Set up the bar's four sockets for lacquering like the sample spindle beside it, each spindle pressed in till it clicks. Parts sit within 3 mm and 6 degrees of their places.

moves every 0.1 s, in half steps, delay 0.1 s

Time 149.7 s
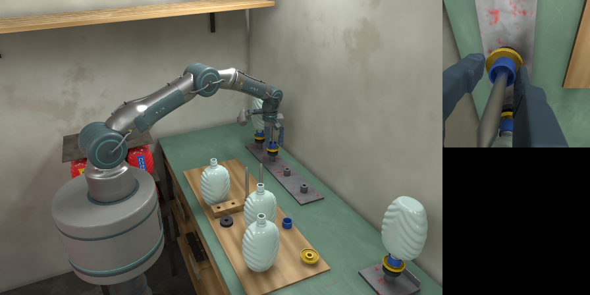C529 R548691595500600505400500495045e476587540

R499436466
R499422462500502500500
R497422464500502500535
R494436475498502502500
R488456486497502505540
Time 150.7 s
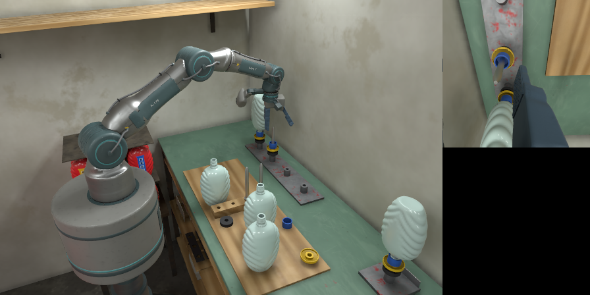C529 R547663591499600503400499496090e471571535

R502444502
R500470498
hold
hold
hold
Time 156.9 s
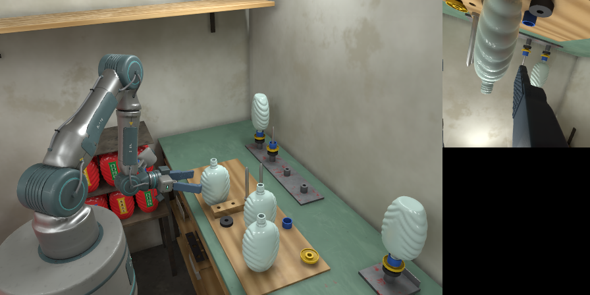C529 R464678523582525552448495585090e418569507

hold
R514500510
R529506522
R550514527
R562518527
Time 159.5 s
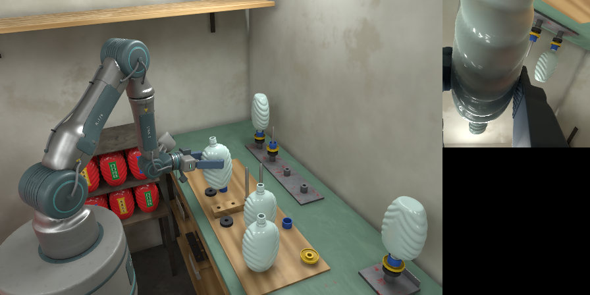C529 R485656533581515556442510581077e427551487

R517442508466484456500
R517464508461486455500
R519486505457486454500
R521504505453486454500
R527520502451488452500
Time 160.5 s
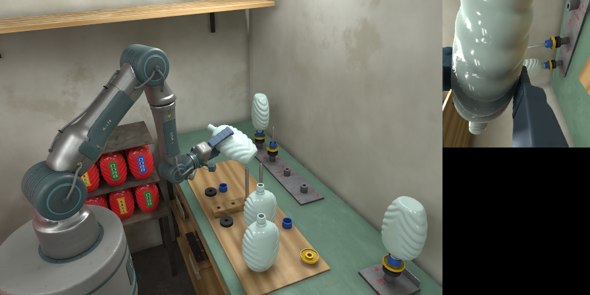C529 R500655538571499570474593527077e446562482

R549480507485500478500
R537476505492500489500
R519480503
hold
hold
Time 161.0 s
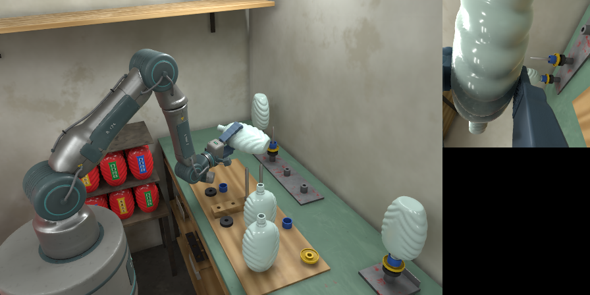C529 R510652540570497571486597518077e448561479

hold
R497494496500500498500
hold
B502503500
B506511500
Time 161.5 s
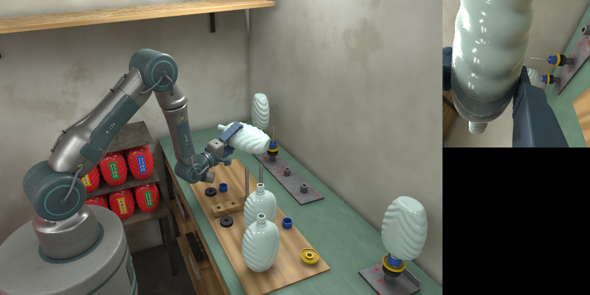C529 R510652540570496571487597518077e448561480

B512524500
B518536500
B523546499
B527553499
B529557499
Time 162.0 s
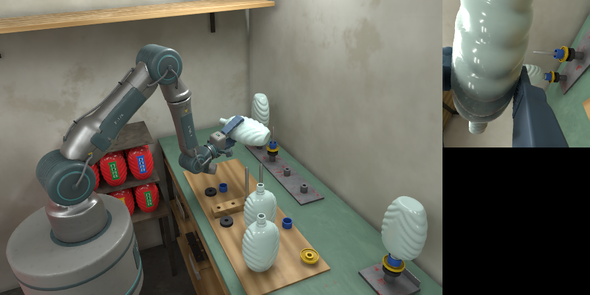C529 R513652564570496571486597518077e451561501

B529557500
B528554500
B525549500
R499494494500500498500 B521540500
B515529500
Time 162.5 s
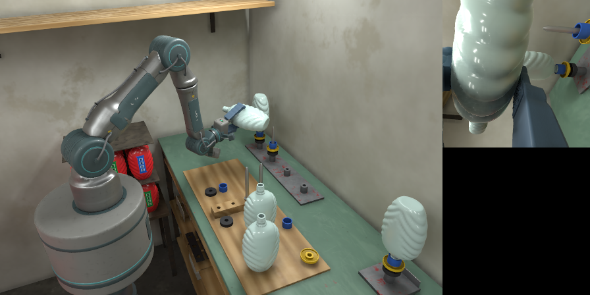C529 R516652593570496571487597518077e454561530

B508516500
hold
hold
hold
hold
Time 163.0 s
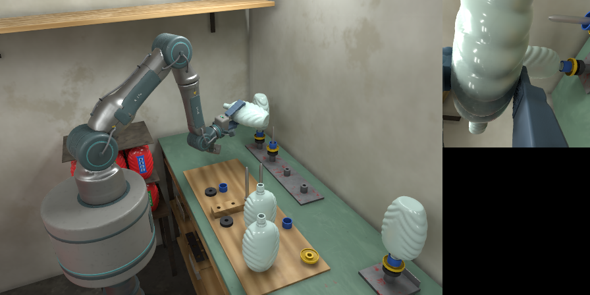C529 R516652594570496571487597518077e454561534

hold
hold
hold
R515492494497500496500
R531486488493500493500
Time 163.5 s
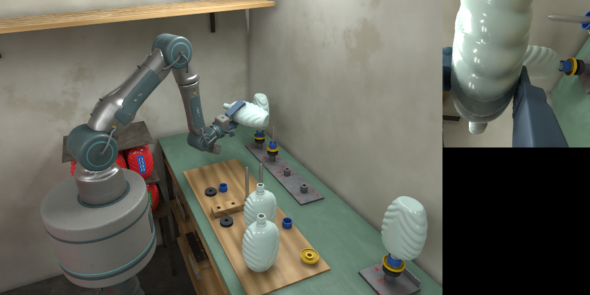C529 R517652595570496571487598518077e455561534

R537482477484500486500
R533476465474500475500
R523470462465498465500
R517470463460496457500
R514466472461496453500
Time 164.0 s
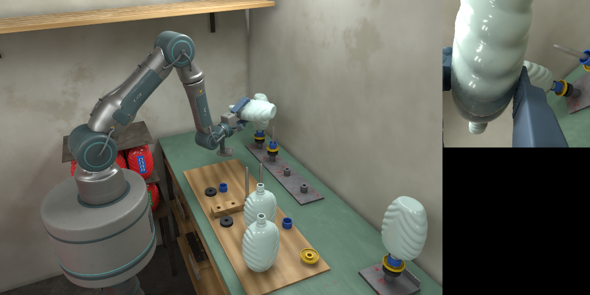C529 R525647587568497573512599493077e458557524

R517466479463496451500
R521464489462496449500
R526464496464496447500
R533466503466498446500
R540470509468498446500
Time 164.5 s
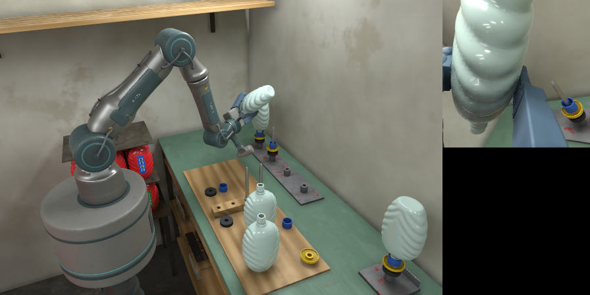C529 R531639585562492578555575464077e460555518

R550472513472498443500
R559472518474498443500
R572478522476500443500
R580484525478502443500
R584498524483502450500
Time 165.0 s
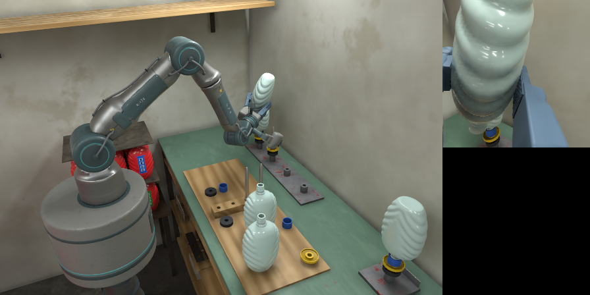C529 R548634591554481582583526451077e468564516

R582508521488502461500
R562514513495502477500
R539516507499502490500
R516508500502502498500
R504500497
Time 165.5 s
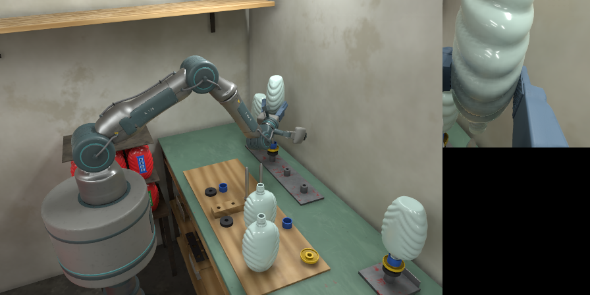C529 R563639594550476583586505449077e476578517

hold
hold
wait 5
R490504503
R484514504
R486524504
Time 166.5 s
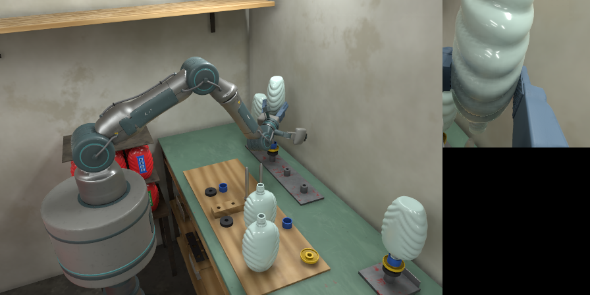C529 R561640594550475583586505449077e476579518

R494526501
R498528500
R500528498
R498540498500500502500
R498550498
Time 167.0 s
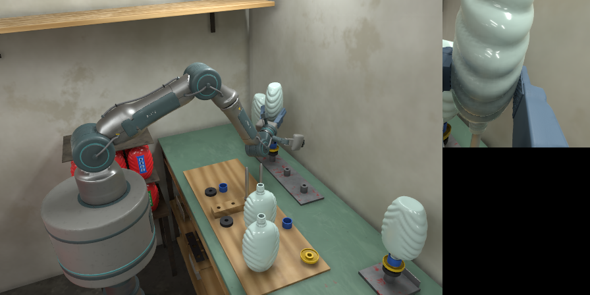C529 R561648595550475583586506449077e479586519

R498556498
R498552498
R497542496
R498530498
R498514498
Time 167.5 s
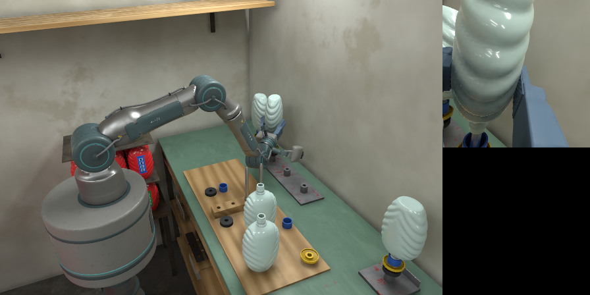C529 R561662595551475583586506449077e482597520

hold
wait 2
R498496498
R500498498
R500502498
R500504498
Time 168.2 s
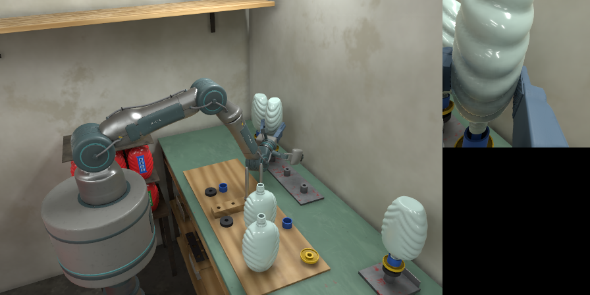C529 R561664595550476583586506449077e482598520

R498506498
R498504498
R498504498
R498504498
R498506498
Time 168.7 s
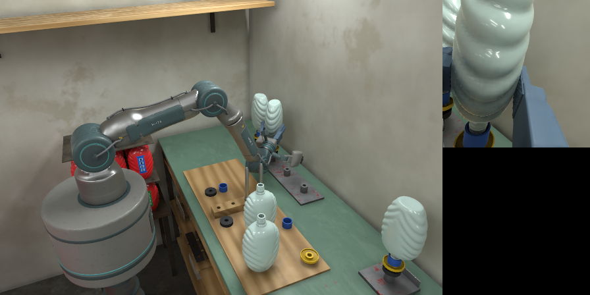C529 R561666595550476583586506449077e483600521

R500506498
R500506498
R498504498
R498504498
R498504498
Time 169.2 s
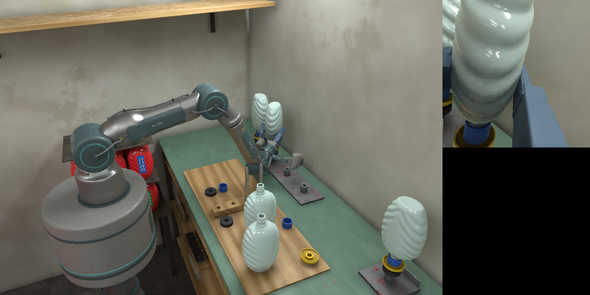C529 R561669595551476583586506449077e483603521

hold
hold
R498500498500500500510
R498500498500500500507
hold
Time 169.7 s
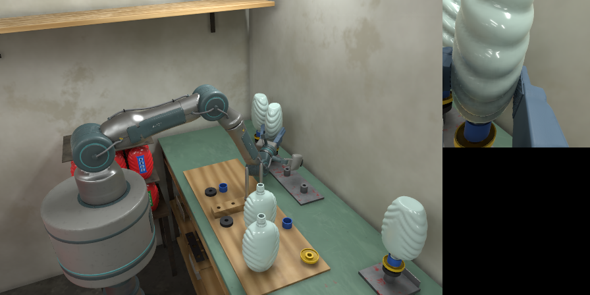C529 R561670595550476583586506449078e483603521

hold
R500496498
R501494496
R503490495
R501480496
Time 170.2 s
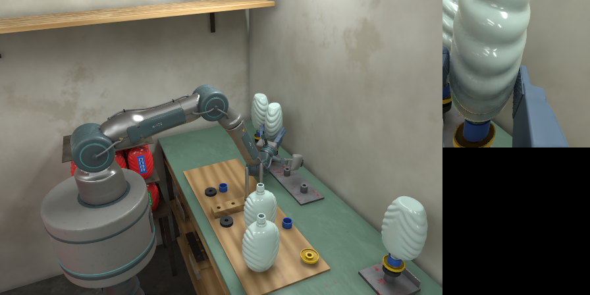C529 R562669595551476583586506449084e483603521

R500464498
R498444498
R498426498
R498416498
R498414498
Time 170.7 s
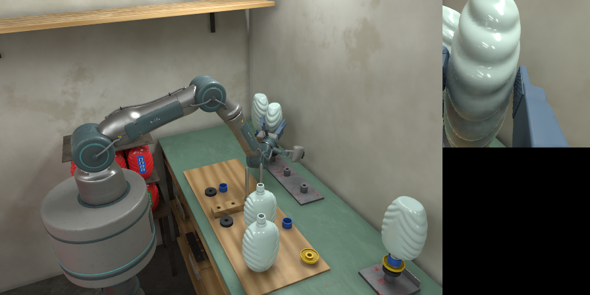C529 R562655594551476583586506449084e481591519

R498416498
R498418498
R499422496499500506500
R501432492498504516500
R506448485497508533500
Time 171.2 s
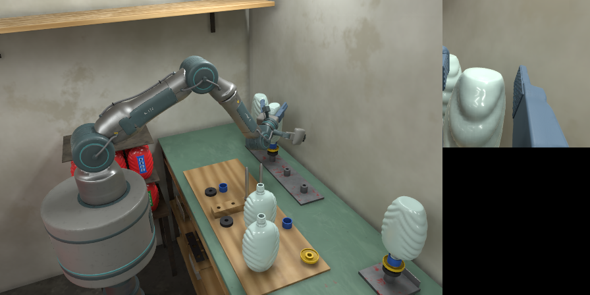C529 R562636594553479582585510448084e474573516

R509470479497514547500
R512484472500520559500
R514494468501524564497
R513498464505528564500
R511500462507532564496
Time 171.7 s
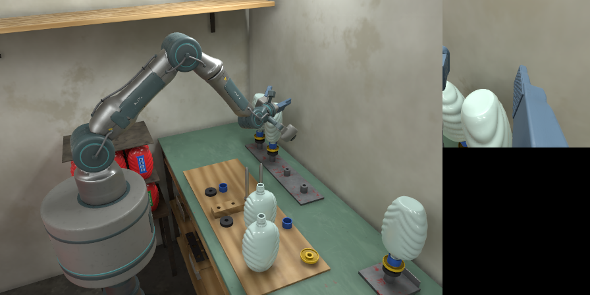C529 R566632587570510571559548435081e462555513

R507502463511534563500
R505500463513534561500
R499502466514536559500
R495500468516538558497
R488500473516540556500
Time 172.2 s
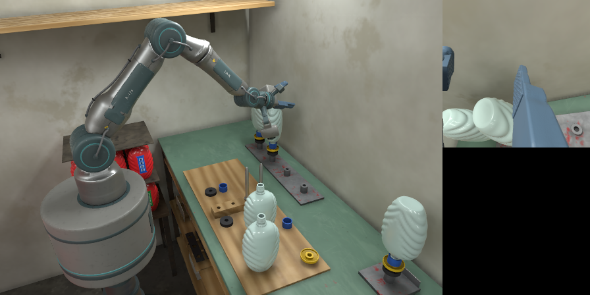C529 R568633578575542550503575433077e452545511

R484502476518542556500
R479500483518542554500
R474500490518542554500
R469498496520544554500
R464496503519544552497
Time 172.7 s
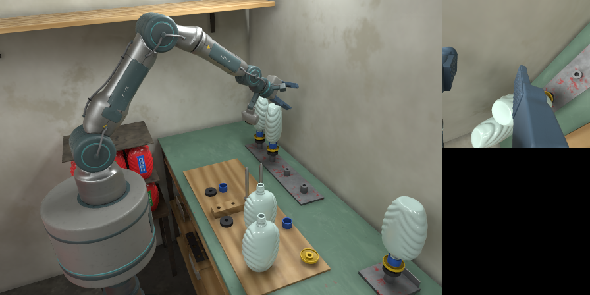C529 R563633574564570533444571457077e448542512

R461496510517544552500
R458494518517544552500
R455492527516544552500
R452488535514544553500
R452486545512544555500
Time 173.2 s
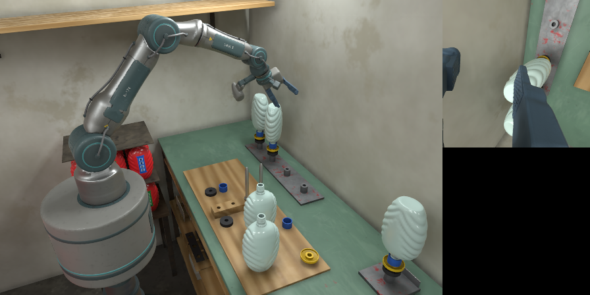C529 R552632579537590523408539498074e450545516

R454486557512544553500
R461494566511538547500
R469504567510532539500
R479516553506520525500
R487522536504510512500
